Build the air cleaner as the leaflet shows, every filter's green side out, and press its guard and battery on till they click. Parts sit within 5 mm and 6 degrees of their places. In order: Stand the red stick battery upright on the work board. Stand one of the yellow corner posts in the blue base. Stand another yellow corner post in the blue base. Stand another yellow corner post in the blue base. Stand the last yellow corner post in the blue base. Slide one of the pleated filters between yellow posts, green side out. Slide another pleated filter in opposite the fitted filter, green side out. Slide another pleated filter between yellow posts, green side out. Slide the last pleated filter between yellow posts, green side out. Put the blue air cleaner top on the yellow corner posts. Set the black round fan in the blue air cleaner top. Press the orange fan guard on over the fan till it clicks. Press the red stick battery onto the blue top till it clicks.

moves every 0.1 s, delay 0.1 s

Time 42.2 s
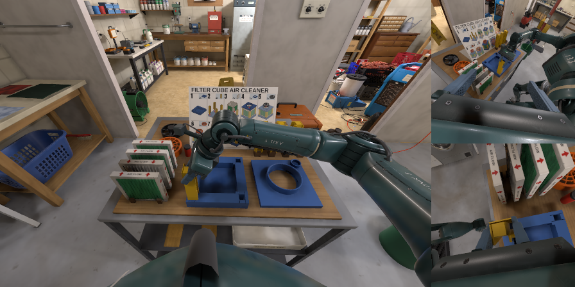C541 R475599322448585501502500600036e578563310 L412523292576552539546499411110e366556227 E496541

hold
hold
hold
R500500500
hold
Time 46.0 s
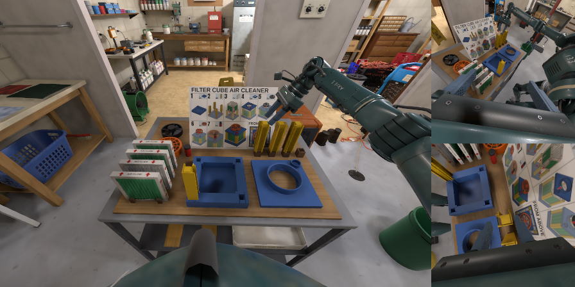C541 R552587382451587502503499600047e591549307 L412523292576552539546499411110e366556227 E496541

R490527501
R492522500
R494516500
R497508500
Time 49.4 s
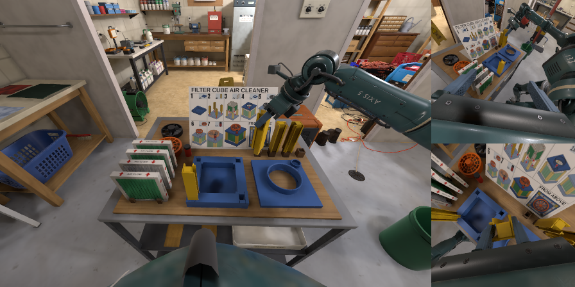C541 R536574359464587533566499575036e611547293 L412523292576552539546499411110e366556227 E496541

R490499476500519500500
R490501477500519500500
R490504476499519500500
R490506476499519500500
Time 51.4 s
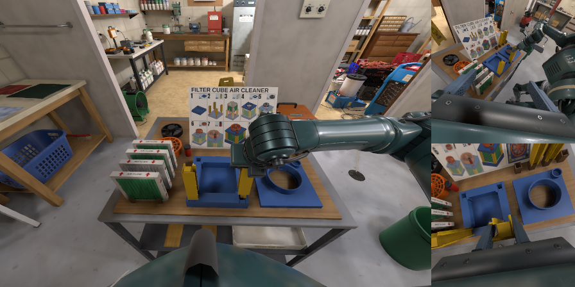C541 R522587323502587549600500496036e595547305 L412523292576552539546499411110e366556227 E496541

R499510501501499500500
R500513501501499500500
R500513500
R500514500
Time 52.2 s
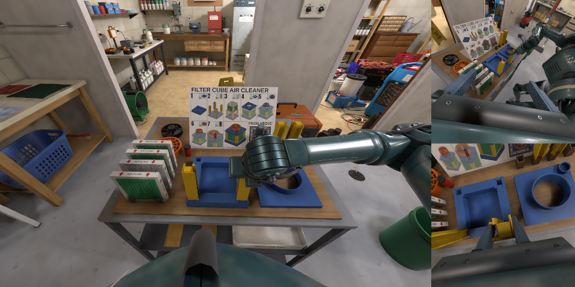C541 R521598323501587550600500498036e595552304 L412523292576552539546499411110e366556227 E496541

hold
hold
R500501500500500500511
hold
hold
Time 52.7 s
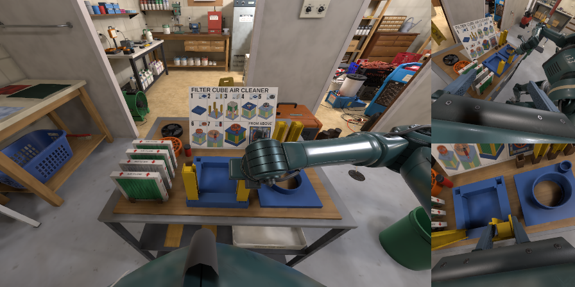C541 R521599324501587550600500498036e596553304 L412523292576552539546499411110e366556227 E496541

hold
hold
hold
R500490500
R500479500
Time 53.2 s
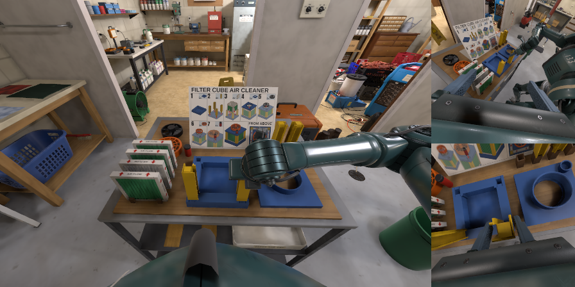C541 R521599323502587550600499498047e596553304 L412523292576552539546499411110e366556227 E496541

R500472500
R500469500
R503466503e501476501
R508465507e509467496
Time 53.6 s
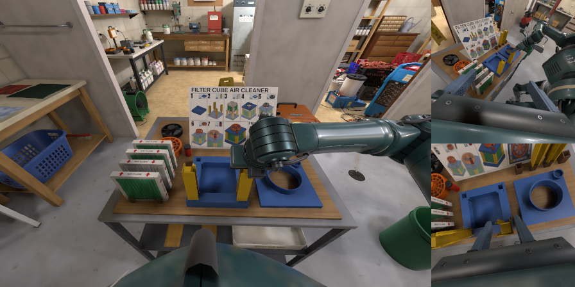C541 R521586324501587550600500498047e595548305 L412523292576552539546499411110e366556227 E496541

R519469516e519474487
R529477525e530485479
R537490532
R540497536
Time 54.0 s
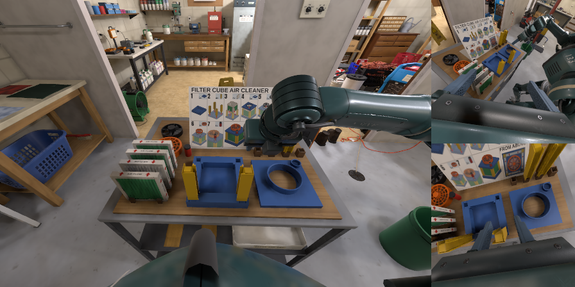C541 R531574332501587550600500498047e603537300 L412523292576552539546499411110e366556227 E496541

R541504536
R540507536501500500500
R540508537
R540508537501501500500
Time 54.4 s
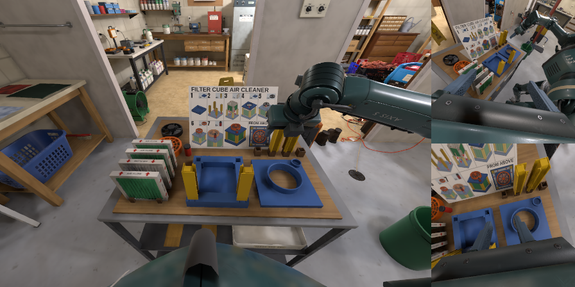C541 R548576348501587550600500498047e614540290 L412522292576552539546499411110e365556227 E496541

R540508537502501500500
R539509537
R539509537501500501500
R538509536501500501500
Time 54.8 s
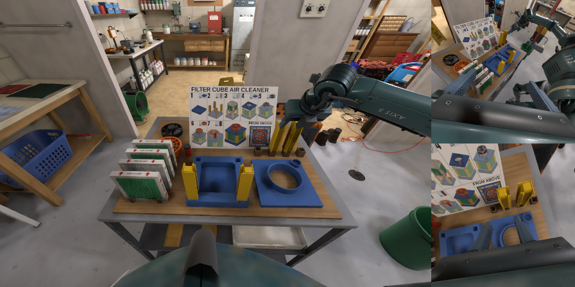C541 R566580364502586551600500497047e619543284 L412523292576552539546499411110e365556227 E496541

R536509534
R531510530
R521508522501500500500
R511506514
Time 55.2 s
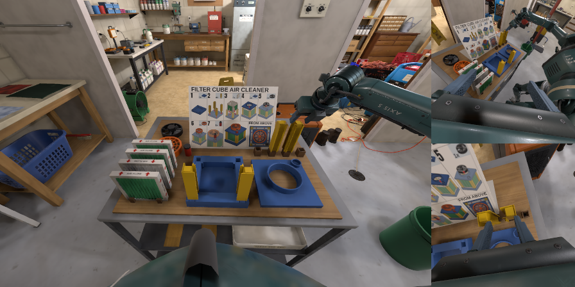C541 R581584377501586552600500497047e619545284 L412523292576552539546499411110e365556227 E496541

R505503507
hold
hold
R500500500
hold
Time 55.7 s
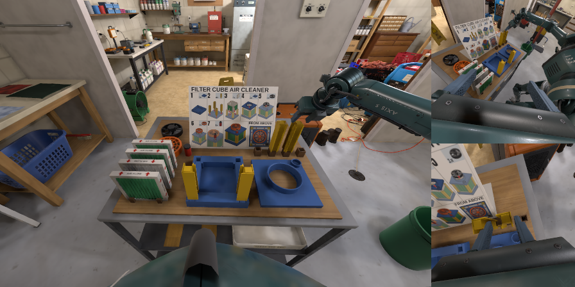C541 R583585380501585552600500497047e618545285 L412523292576552539546499411110e365556227 E496541

hold
R500510503
R500519507
R501526510
R501527510501500499500
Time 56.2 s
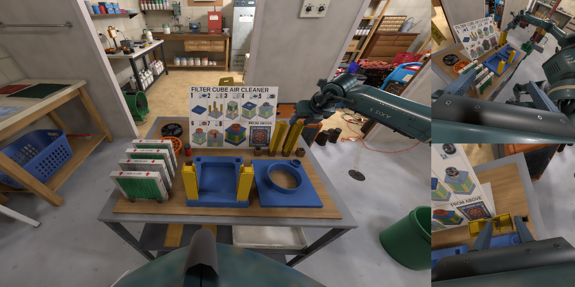C541 R583590382501585552600500497047e617547286 L412523292576552539546499411110e365556227 E496541

R500522508
R500515506
R500508503
hold
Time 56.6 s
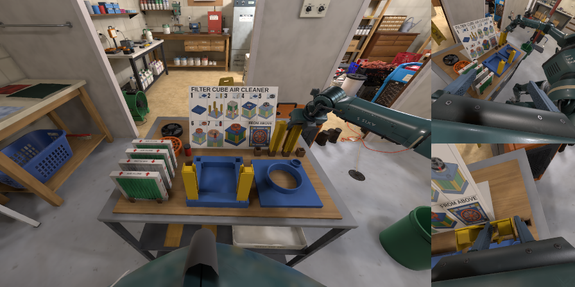C541 R583599385502585553600499497047e615550288 L412523292576552539546499411110e365556227 E496541

hold
hold
hold
R500500500500500500485
hold
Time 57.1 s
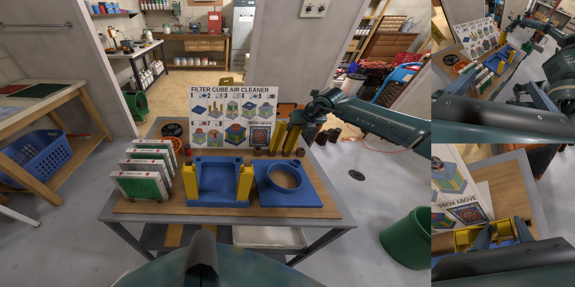C541 R583599385502585553600499497046e615550288 L412523292576552539546499411110e365556227 E496541

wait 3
R500500500500500500495
hold
hold
R500490500500500500504
R500479500
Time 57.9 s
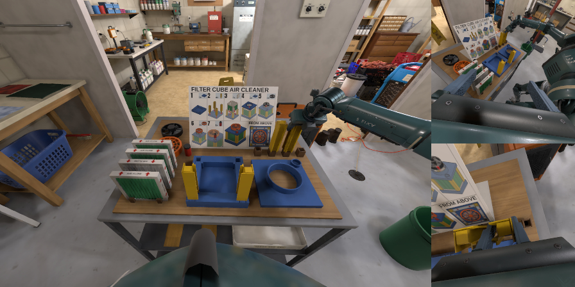C541 R583599385502585553600499497036e615550288 L412523292576552539546499411110e365556227 E496541

R500468499e501487500
R501464496e503483498
R503462484e509486490
R502466470e516490480
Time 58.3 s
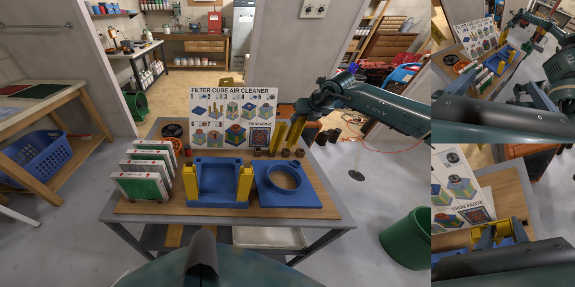C541 R584586384502585553600499497036e616546288 L412523292576552539547499411110e366556227 E496541

R492475461
R479488460
R464497469
R454503480
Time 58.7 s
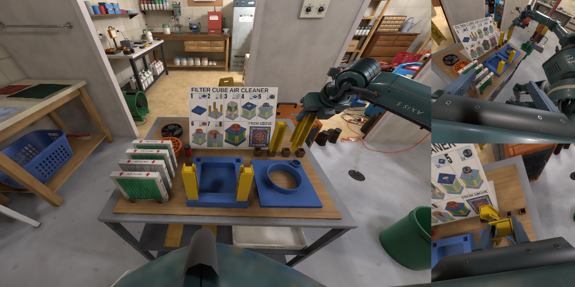C541 R578577368502584553600499497036e622543280 L412523292576552539546499411110e366556227 E496541

R448506490
R447507496
R447508500e474499531
R447509502e470501531
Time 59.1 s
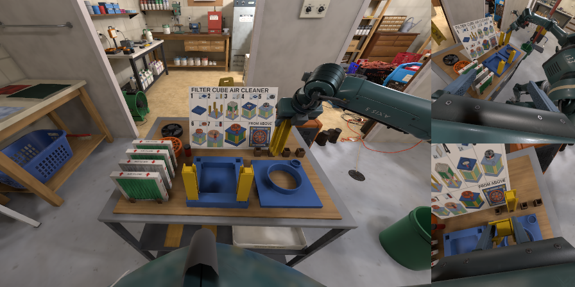C541 R556579364502585553600500497036e616544288 L412523292576552539546499411110e366556227 E496541

R448509504e466504531
R449510504e464503529
R454510504
R460508504500500500500
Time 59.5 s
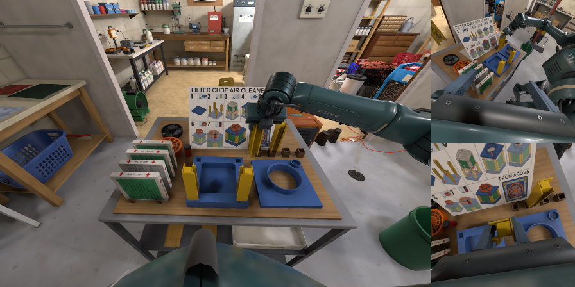C541 R534584366502585553600500497036e602545301 L412523292576552539546499411110e366556227 E496541

R471509503
R482507503
R492504501
hold
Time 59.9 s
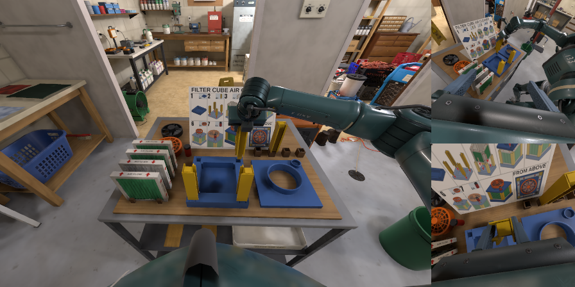C541 R523587367502585553600499497036e591546308 L412523292576552539546499411110e366556227 E496541

R500500500
R500500500
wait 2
R500505501
R500511501
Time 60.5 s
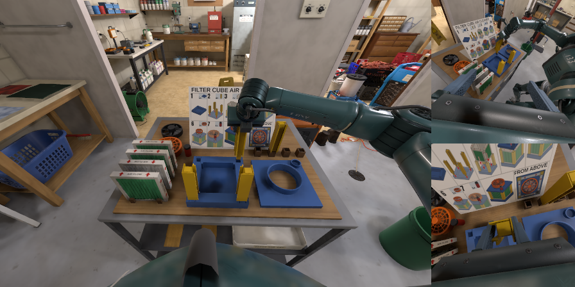C541 R523587367502585553600500497036e590546308 L412523292576552539546499411110e366556227 E496541

R500514501501499500500
R501513500
R501514500500500501500
R500516501
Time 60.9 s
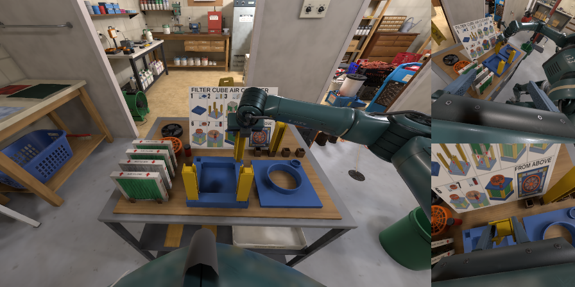C541 R523593367501585553600500498036e591549308 L412523292576552539546499411110e366556227 E496541

R500516501
R500512501
R500507501
hold
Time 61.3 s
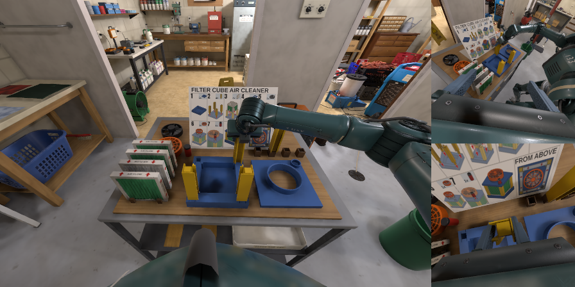C541 R523599368501585553600500498036e591552307 L412523292576552539546499411110e366556227 E496541

hold
R500502501501500500511
hold
hold
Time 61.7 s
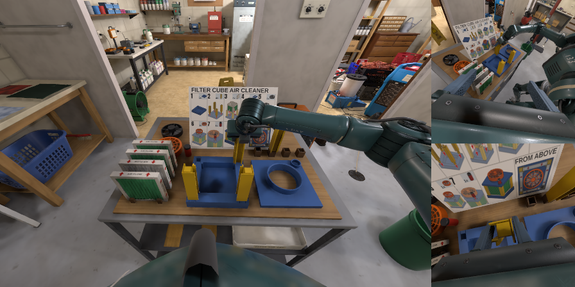C541 R523600368501585553600500497045e591552307 L412523292576552539546499411110e366556227 E496541

R500499499500500500500
hold
hold
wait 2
R500490500
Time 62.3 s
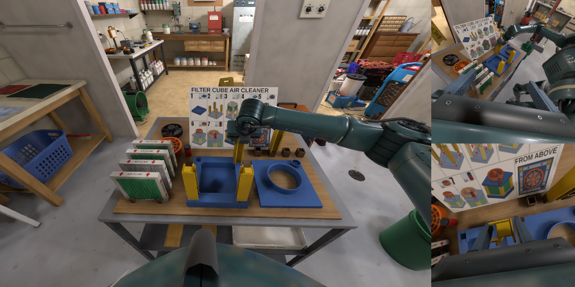C541 R523599367501585553600500497047e591552307 L412523292576552539546499411110e366556227 E496541

R500479500
R500471500
R501469500
R504466501
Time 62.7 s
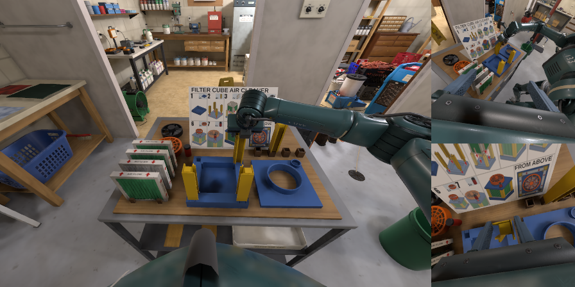C541 R523592368501585553600500497047e591549307 L412523292576552539546499411110e366556227 E496541

R510464503
R525469506
R539478509e525488486
R549489512
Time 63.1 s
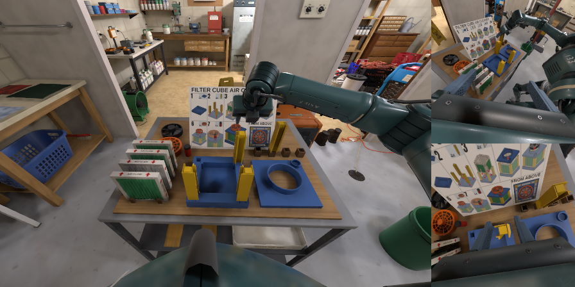C541 R528578369501585553600500497047e594543306 L412523292576552539546499411110e366556227 E496541

R552498513
R553508513
R551514514
R546519514
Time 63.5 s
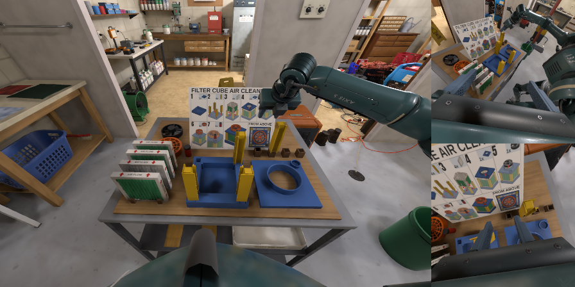C541 R550577374501585553600500497047e606543297 L412524292576552539547499411110e366557227 E496541

R538520513
R525518510
R513514507
R505508504
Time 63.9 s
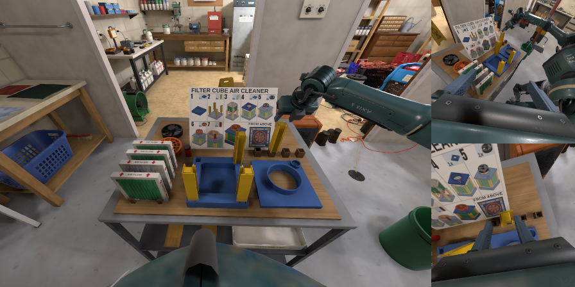C541 R567585380501585553600500497047e612547292 L412524292576552539546499411110e366557227 E496541

hold
hold
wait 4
R499500500
hold
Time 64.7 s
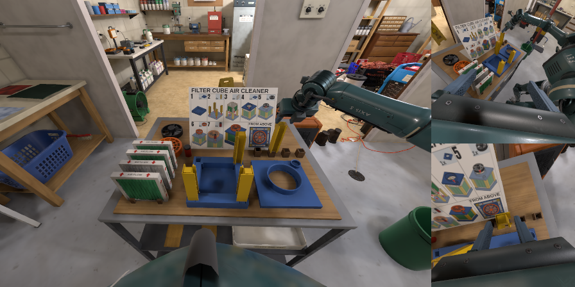C541 R568587380502585553600500497047e612547292 L412524292576552539546499411110e366557227 E496541

hold
hold
R500509504
R500519507
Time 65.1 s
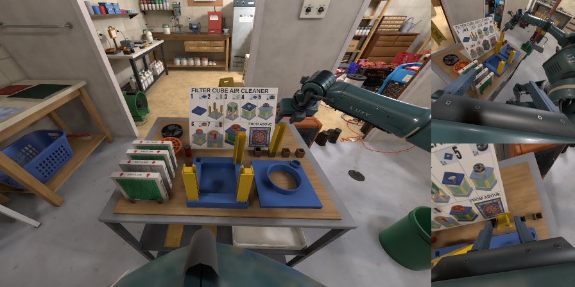C541 R567587381502585553600500497047e612547292 L412524292576552539546499411110e366557227 E496541

R500526509
R501526510
R500521508
R500516505
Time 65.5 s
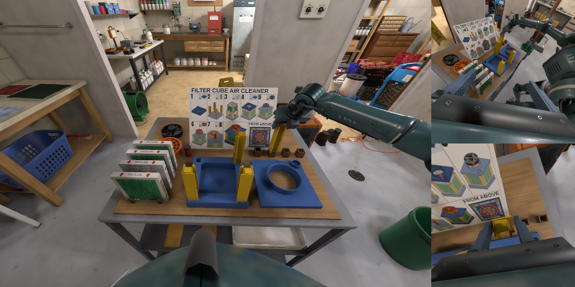C541 R567597384502585553600500497047e610551293 L412524292576552539547499411110e366557227 E496541

R500508503
hold
hold
hold
R500500500499500500485
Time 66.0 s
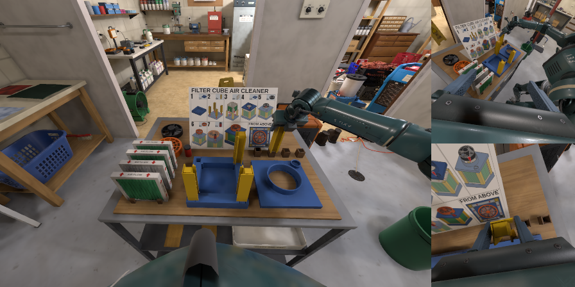C541 R567600386502585553600500497047e609553294 L412524292576552539546499411110e366557227 E496541

hold
hold
R500500500
hold
R500500500500500500495
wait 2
R500490500500500500504e502493499
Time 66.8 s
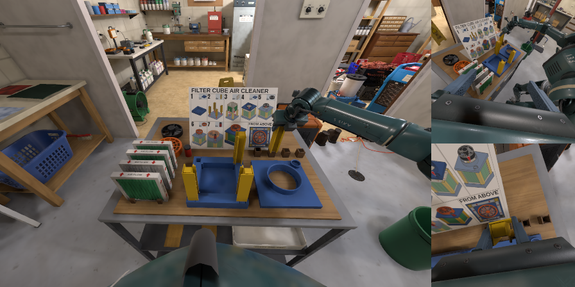C541 R567600386502585552600500497036e609552294 L412524292576552539546499411110e366557227 E496541

R500478500
R498467500
R495462499
R482462499
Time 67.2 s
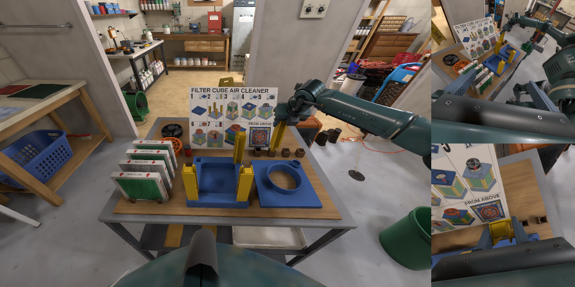C541 R567592386502585552600500497036e609549295 L412524292576552539546499411110e366557227 E496541

R468465499
R456477499
R449489500
R447498502
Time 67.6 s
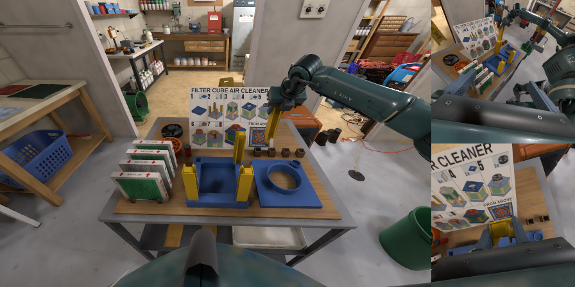C541 R555578385502585552600500497036e603544300 L412524292576552539546499411110e366557227 E496541

R447501503
R446503500e465495519
R446503496e464495516
R448504491
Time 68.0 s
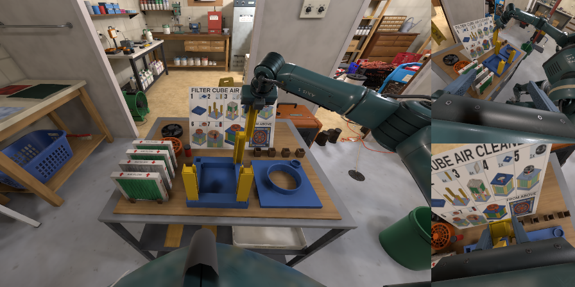C541 R532578386502585552600500497036e588542309 L412524292576552539547499411110e366557227 E496541

R449506487
R450507483
R450508481
R450508480
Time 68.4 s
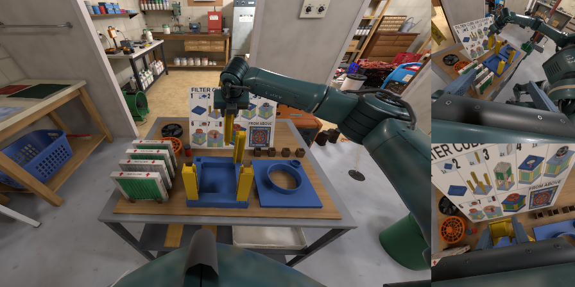C541 R510580380502585553600500497036e573542314 L412523292576552539546499411110e366556227 E496541

R452509480
R456510481
R462510483
R473508489
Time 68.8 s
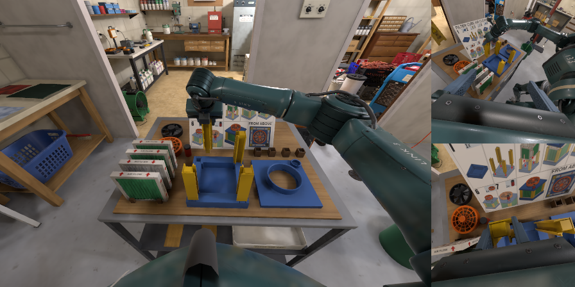C541 R489584372502585553600500497036e558544316 L412523292576552539546499411110e366556227 E496541

R483507493
R492504497
hold
R500500500
